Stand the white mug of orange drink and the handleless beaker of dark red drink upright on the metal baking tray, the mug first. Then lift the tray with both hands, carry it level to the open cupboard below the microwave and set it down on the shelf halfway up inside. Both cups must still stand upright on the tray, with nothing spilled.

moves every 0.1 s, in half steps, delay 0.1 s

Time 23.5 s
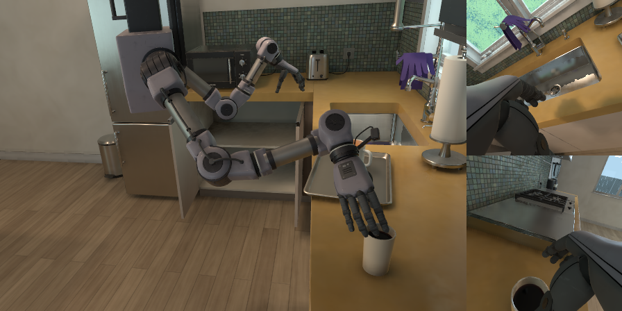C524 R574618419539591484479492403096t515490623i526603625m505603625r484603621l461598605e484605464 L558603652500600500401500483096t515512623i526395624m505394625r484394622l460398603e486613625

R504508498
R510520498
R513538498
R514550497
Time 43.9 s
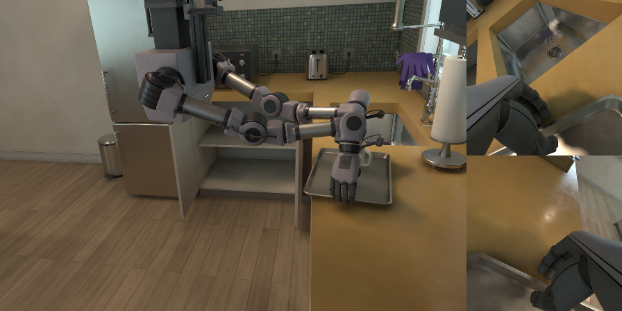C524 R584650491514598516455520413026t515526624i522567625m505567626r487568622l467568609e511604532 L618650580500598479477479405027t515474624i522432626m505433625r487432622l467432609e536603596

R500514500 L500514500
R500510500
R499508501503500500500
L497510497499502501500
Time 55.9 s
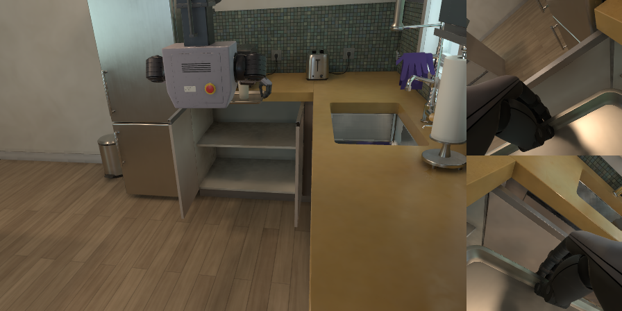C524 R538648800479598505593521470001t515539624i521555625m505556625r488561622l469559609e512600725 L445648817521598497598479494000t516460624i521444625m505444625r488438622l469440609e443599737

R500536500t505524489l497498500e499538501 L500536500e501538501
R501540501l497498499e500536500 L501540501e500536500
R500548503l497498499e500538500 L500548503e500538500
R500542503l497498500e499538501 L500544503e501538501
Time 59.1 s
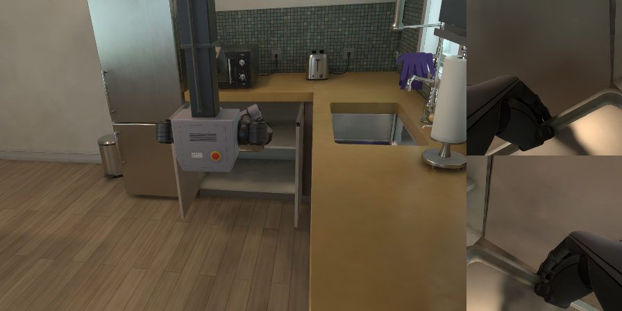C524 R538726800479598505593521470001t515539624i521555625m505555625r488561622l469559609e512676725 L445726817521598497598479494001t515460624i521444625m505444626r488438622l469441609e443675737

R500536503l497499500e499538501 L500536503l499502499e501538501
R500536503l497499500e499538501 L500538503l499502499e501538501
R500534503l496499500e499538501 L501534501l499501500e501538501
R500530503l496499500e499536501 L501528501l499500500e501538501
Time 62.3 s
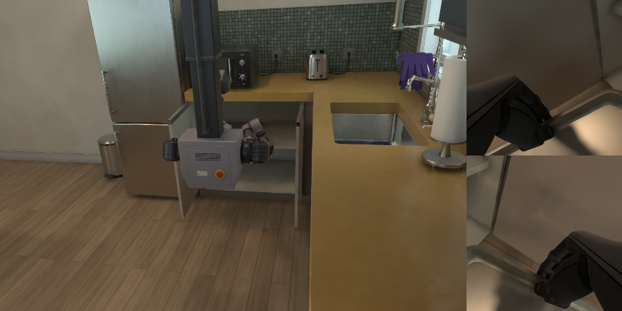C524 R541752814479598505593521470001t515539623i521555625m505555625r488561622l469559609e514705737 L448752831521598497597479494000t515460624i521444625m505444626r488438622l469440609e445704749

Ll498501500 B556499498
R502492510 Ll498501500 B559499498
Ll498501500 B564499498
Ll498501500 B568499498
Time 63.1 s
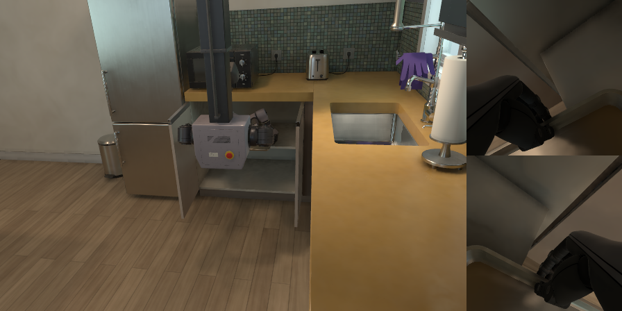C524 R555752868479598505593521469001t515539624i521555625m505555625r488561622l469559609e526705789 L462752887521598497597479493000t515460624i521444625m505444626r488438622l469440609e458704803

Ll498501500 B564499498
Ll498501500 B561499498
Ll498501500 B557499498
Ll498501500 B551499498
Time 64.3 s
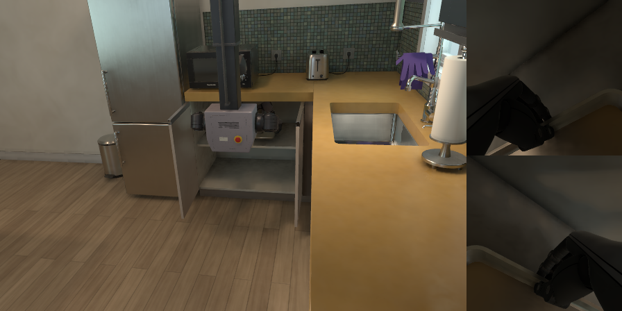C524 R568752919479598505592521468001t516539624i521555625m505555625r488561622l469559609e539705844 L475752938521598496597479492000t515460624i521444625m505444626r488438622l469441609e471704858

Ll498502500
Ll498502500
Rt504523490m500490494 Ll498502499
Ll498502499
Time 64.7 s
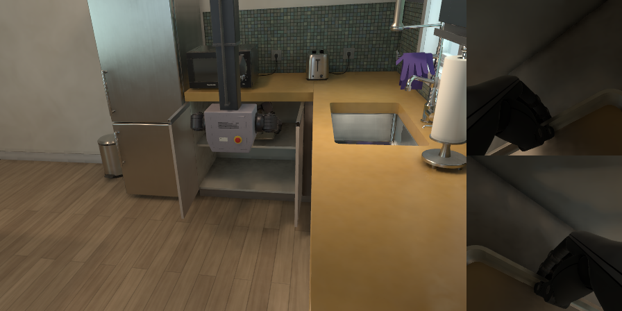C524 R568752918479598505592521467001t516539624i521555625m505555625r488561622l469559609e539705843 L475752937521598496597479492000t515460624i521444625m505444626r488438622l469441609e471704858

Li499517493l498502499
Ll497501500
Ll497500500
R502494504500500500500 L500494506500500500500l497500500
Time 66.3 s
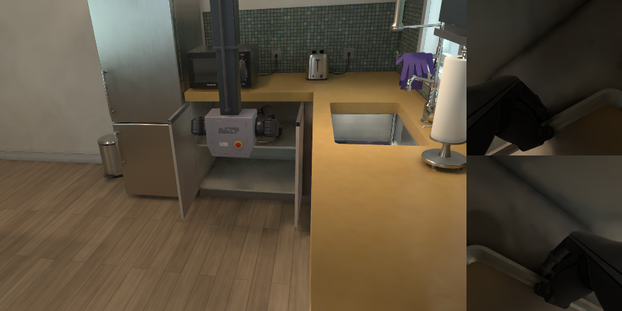C524 R568760918479598505592522468001t515539624i521555625m505555625r488561621l469559609e539713843 L475760938522598496597478491000t515460624i521445626m505444626r488438621l469441609e471712858

R501496501t500499500i500501500m500501500r500501500 L501498501t500501500i500499500m500499500r500499500l500499500
Ri500501500l500501500 Li500499500l500498500
Ri500501500m500500499r500501499l500502500 L499498501i500499500m500500499r500499500l500498500
R500496500t500499500m500500499 L499496501t500500499i500499500m500500499r500499500l500498500
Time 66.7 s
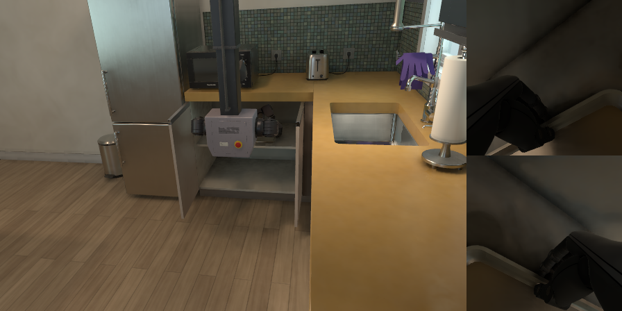C524 R568760918479598505592521468005t515537624i521557625m505558626r488563622l469560609e539713843 L475760938521598496597478491005t515462624i521443626m505442626r488436622l469440609e471712858

Rt500496500i500504500m500503499r500503500l499504500 Lt501503499i500495500m500497499r500496500l499496500
R501496501t500491500i501508499m500507499r499506500l498508501 L499496501t501508500i501492500m500493499r499493500l499493500
Rt500489500i501512499m500510499r499510500l498510501 Lt500511500i501489499m500490498r499490500l498492500
R500498500t500492500i501508500r499506500 L497498500i501492499m500491499l499493500
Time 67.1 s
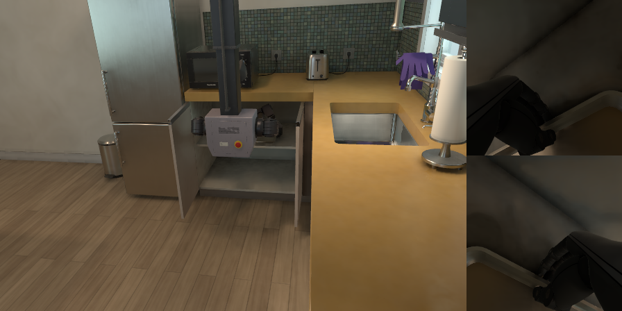C524 R568759918479598505592521467017t515531624i522563625m505564625r487568621l468567609e539713843 L475759938521598496597479491016t516468624i522437626m505436625r487431622l468434609e471712858

R501496499m500503500r500502500 L499498499t499505500i500497500m500496500r500497500l499497500
R501492499i500500501r500498500l500500499 L499492499m500500501
R503482500l500499500 L500482500r500502500l500501500
R503470500i500499500r500497500l500498500 L499470501r500502500
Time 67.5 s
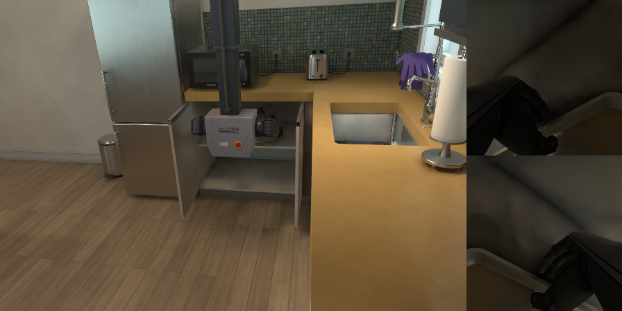C524 R568758918479598505592521467029t515525624i522569625m505569625r487571621l467571609e539713844 L475758938521598496597479492028t515474624i522431625m505431625r487426622l467429609e471712858

R503466500 L497466503m500501500r500503500
R503474500 L496474502r500503500
R501484499 L497484500r500503500
hold
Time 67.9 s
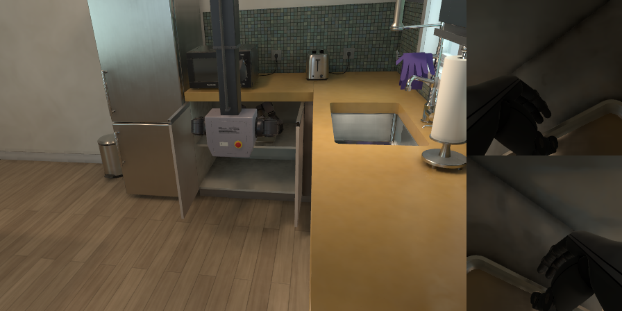C524 R569752918479598505592521467028t515525624i522568625m505569625r487569621l467570609e540711844 L474752938521598496597479491028t515475624i522432625m505432625r487429622l467430609e470710859

R500498500
Lr500501500
hold
hold
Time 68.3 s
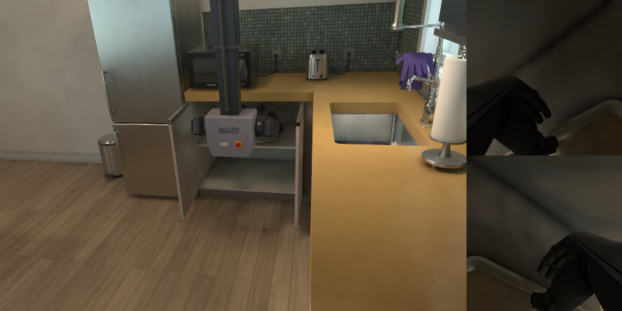C524 R569751918479598505592521467028t515525624i522568625m505569625r487569621l467570609e540711844 L474751938521598496597479491028t515475624i522432625m505432625r487431622l467430609e470710859

hold
R500502497 L500500497
hold
hold
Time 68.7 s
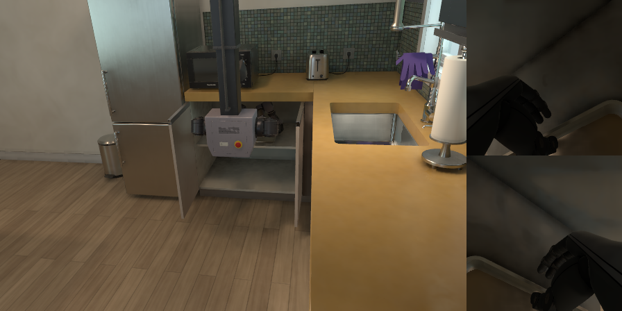C524 R569751918479598505592521467028t515525624i522568625m505569625r487569621l467570609e540711844 L474751938521598496597479492028t515475624i522432625m505432625r487431622l467430609e470710859

hold
hold
B496500500
B487500500
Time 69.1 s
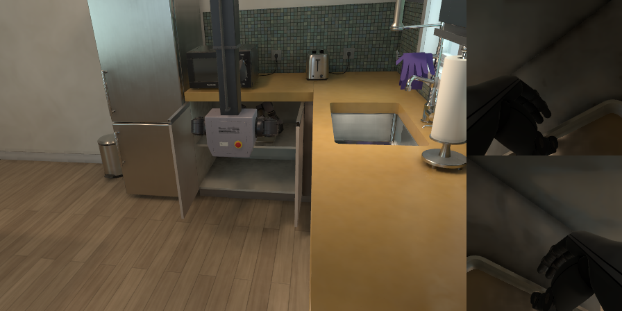C524 R569751918479598505592521467028t515525624i522568625m505569625r487569621l467570609e540711844 L474751938521598496597479491028t515475624i522432625m505432625r487431622l467430609e471710858

B476500500
B465500500
B456500501
B448499501
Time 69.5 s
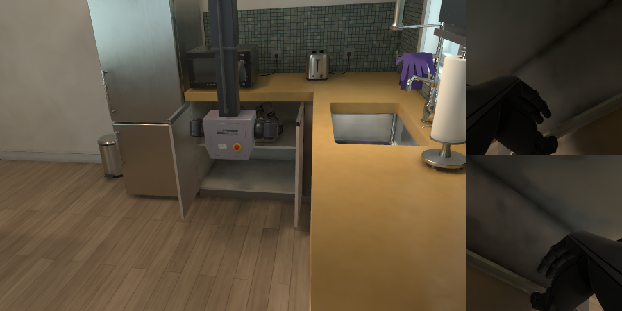C524 R566751906479598505592521467028t515525624i522568625m505569625r487569621l467570609e538711834 L472751926521598496597479492028t515475624i522432625m505432625r487431622l467430609e469710849

B443499500
B439500500
B436500501
B435500501
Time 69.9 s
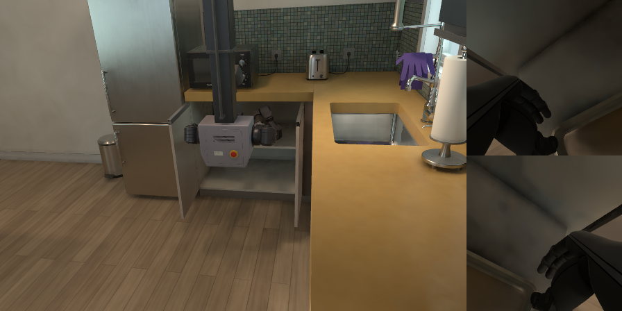C524 R561751880479598505592521468028t515525624i522568625m505569625r487569621l467570609e533711810 L466751901521598496597479492028t515475624i522432625m505432625r487431622l467430609e464710825

B436500501
B439499500
B444499500
B450500501
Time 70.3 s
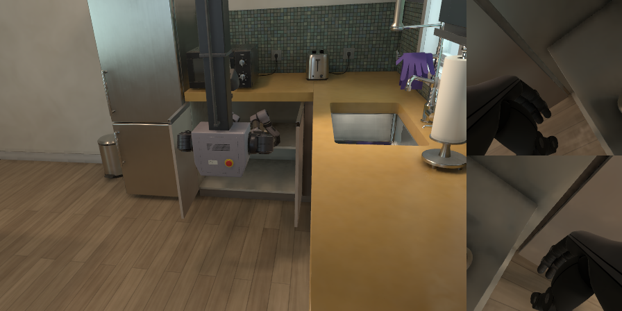C524 R555752852479598505592521468028t515525624i522568625m505569625r487569621l467570609e527711782 L460752872521598496597479492028t515475624i522432625m505432625r487431622l467430609e458710797

B458500501
B467500500
B477500500
B489500500
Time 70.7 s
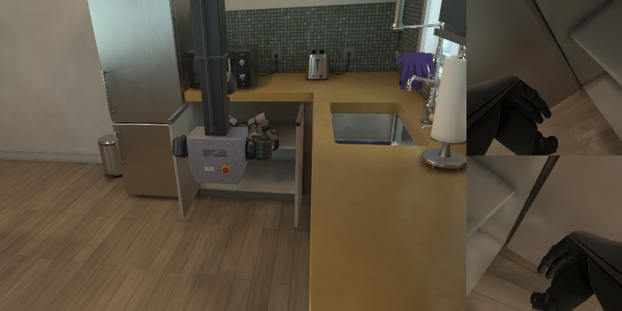C524 R551752835479598505592521468028t515525624i522568625m505569625r487569621l467570609e523711763 L456752855521598496597479492028t515475624i522432625m505432625r487431622l467430609e454710778

hold
hold
hold
hold
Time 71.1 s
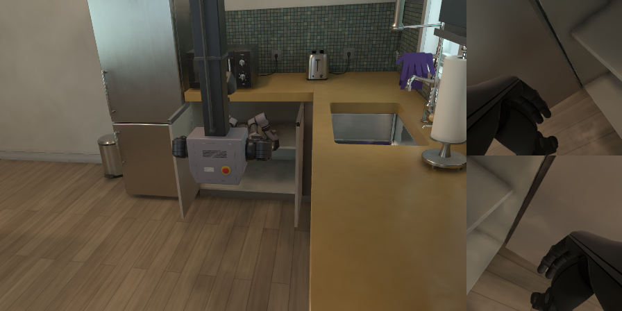C524 R552751835479598505592521468028t515525624i522568625m505569625r487569621l467570609e523711761 L457751855521598496597479492028t515475624i522432625m505432625r487431622l467430609e453710775

hold
hold
hold
hold
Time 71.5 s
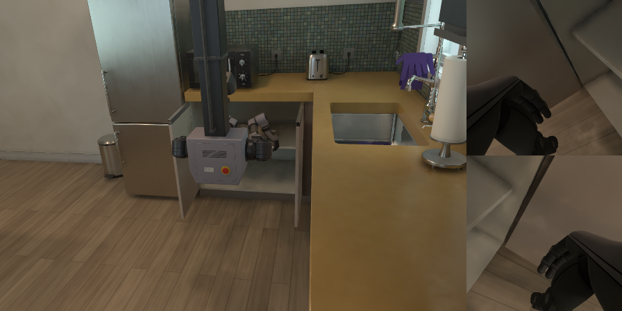C524 R551751834479598505592521468028t515525624i522568625m505569625r487569621l467570609e523711761 L456751854521598496597479492028t515475624i522432625m505432625r487431622l467430609e453710775

hold
hold
hold
hold
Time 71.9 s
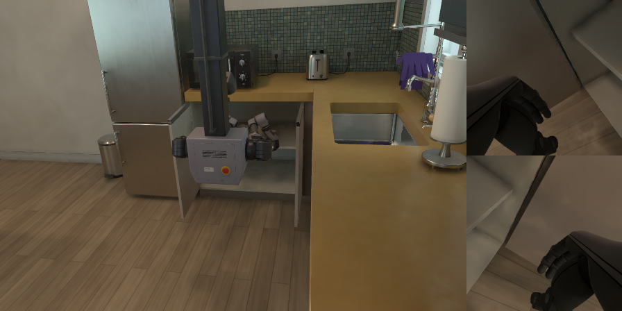C524 R551751834479598505592521468028t515525624i522568625m505569625r487569621l467570609e523711761 L456751854521598496597479492028t515475624i522432625m505432625r487431622l467430609e453710775

hold
hold
hold
hold
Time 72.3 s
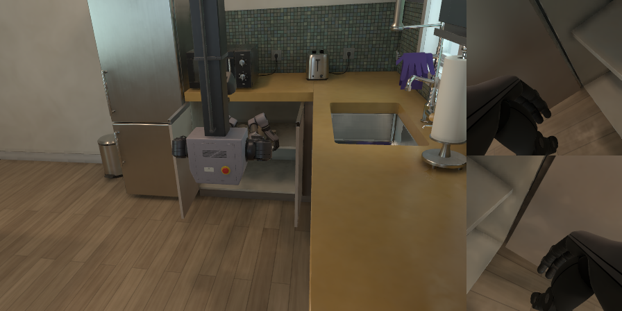C524 R551751835479598505592521468028t515525624i522568625m505569625r487569621l467570609e523711761 L456751854521598496597479492028t515475624i522432625m505432625r487431622l467430609e453710775

hold
hold
hold
hold
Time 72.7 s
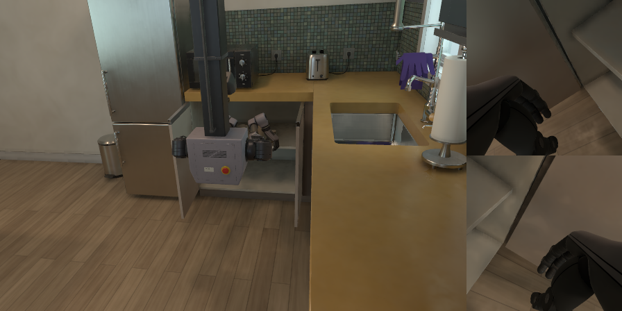C524 R551751835479598505592521468028t515525624i522568625m505569625r487569621l467570609e523711761 L456751854521598496597479492028t515475624i522432625m505432625r487431622l467430609e453710775

done
